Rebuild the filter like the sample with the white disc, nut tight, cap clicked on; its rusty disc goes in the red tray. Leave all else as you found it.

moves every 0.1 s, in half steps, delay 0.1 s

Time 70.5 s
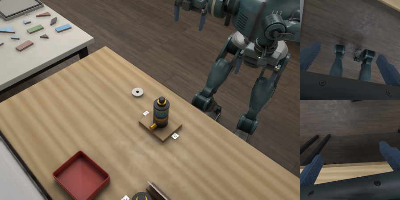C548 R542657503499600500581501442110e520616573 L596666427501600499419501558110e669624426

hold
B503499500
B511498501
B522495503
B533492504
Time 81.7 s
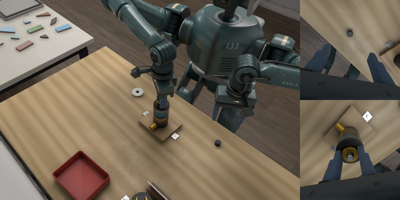C548 R510673405500600501468499595030e471608468 L565670383500600500401500516072e638623373

R499498502496386498500
R497498503498386499500
R497498503498386499500e484526498
R497498503498386499500
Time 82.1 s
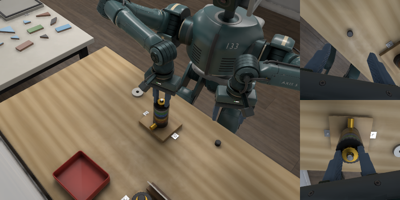C548 R510673405499600500408499540030e467614466 L565670383500600500401500516072e638623373

R496498505499386497500
R494498504499386497500e484526496
R494498504498386499500
R494498504499386502500
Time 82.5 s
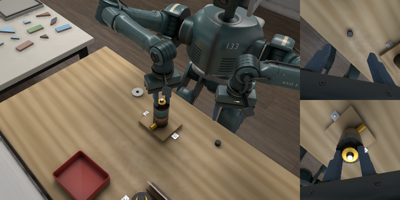C548 R510673405500600499409500459030e465620465 L565669383500600500401500516072e638623373

R492498503499386502500
R493498501500386500500e493520495
R493498501498386499500
R493498501497386501500
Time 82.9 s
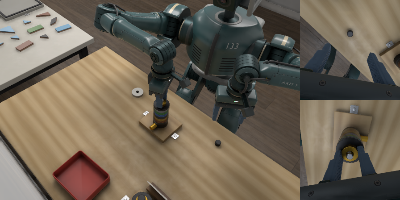C548 R510673405501600500469500405030e463625463 L565670383500600500401500516072e638623373

R493498501497386501500
R493498501497386501500e495516496
R493498501497386501500
R493498501496388500500
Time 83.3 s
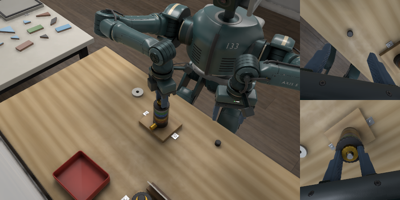C548 R510673405501600501550500413030e462630461 L565669383500600500401500516072e638623373

R493498501496386500500
R492498503496386500500e496516498
R492498503497392501500
R492498503497410501510
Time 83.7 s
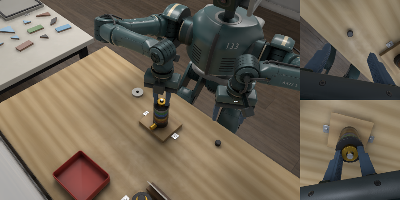C548 R510673405500600500598500478030e461634460 L565670383500600500401500516072e638623373

R492498503500480500500
R492498503502556501500
R500500500502600501500e503474508
R501500498502612501500
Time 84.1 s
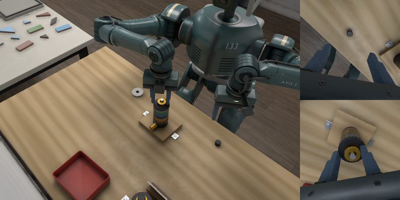C548 R510673405500600500597500477040e461636460 L565669383500600500401500516072e638623373

R500500500502614501500
R500500500502614501500
R500500500502614501500
R500500500503614499500e505476509
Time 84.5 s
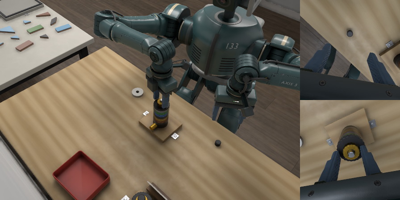C548 R509673405500600500548500412040e461631461 L565670383500600500401500516072e638623373

R500500500503614499500
R500500500502616501500
R502500501502614501500
R502500501502614501500
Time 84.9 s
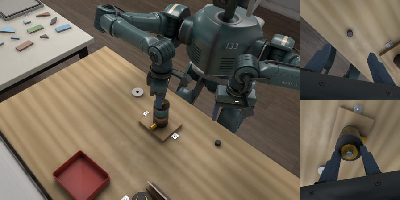C548 R509673405500600500467500406040e462626463 L565670383500600500401500516072e638623373

R500500500502614501500e509472510
R500500500502614501500
R500498500502614501500
R503500499503614499500
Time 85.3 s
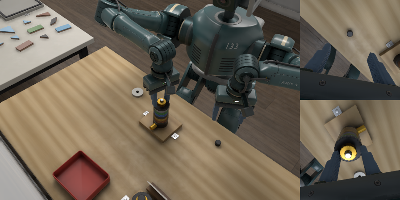C548 R509673405500600500408500461040e464621464 L565670383500600500401500516072e638623373

R503500499502614501500e511472509
R500500500502614501500
R500500500502614501500
R500500500502614501500e515470511
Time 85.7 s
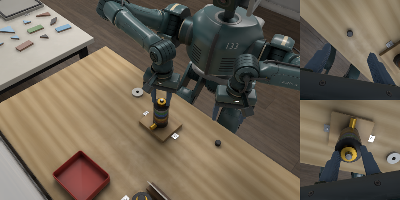C548 R509673405500600500409500542040e467616466 L565669383500600500401500516072e638623373

R502500501502614501500
R502500501502614501500
R500500500502614501500
R500500500502612501500e526466511
